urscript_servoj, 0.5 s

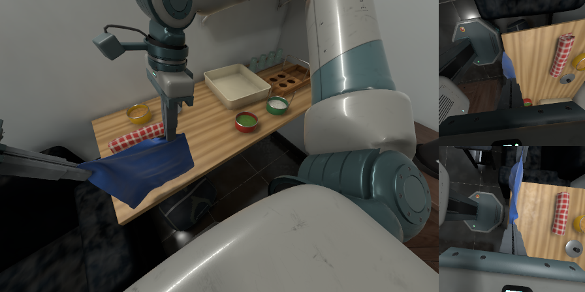R joints 122 38 -96 133 -62 69 4, 392 -74 259, 0 25 -97, 100 -2 -1, 2. L joints 113 53 -87 137 117 -70 -5, 393 125 261, 0 -42 -91, 100 0 0, 2. Torso joints 630. Base. Head -34 54. Camera 114 -40 546, 49 -33 -81, -56 -83 0
servoj([2.1297, 0.6598, -1.6694, 2.3227, -1.0873, 1.2050, 0.0644]) # right
rq_move(251) # right
servoj([1.9712, 0.9291, -1.5183, 2.3837, 2.0472, -1.2183, -0.0947]) # left
rq_move(251) # left
set_torso([0.630])
set_base([0.000, 0.000, 0.0000])
set_head([-0.5908, 0.9341])

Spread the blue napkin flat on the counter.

servoj([1.9772, 0.5696, -1.8792, 2.1830, -1.3393, 1.1366, 0.2848]) # right
rq_move(255) # right
servoj([1.7767, 0.8224, -1.6644, 2.2031, 1.7795, -1.2101, -0.2079]) # left
rq_move(255) # left
set_base([0.000, 0.000, 0.0001])
